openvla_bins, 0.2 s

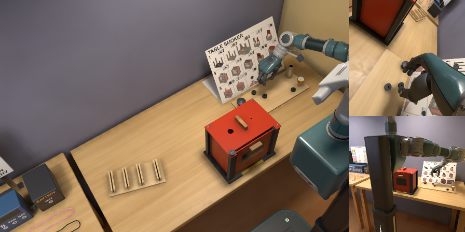R 454 -175 1730, 8 59 80, -86 45 -24, 37, tips 14 21 124, 24 72 126, 6 72 125, -10 40 66, -22 39 59. Base. Camera 1477, -9 -58 -81

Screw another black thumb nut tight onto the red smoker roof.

131 144 154 130 130 132 98 128 128 128 128 128 128 128 128 128 128 128 128 128 128 128 128 128 128
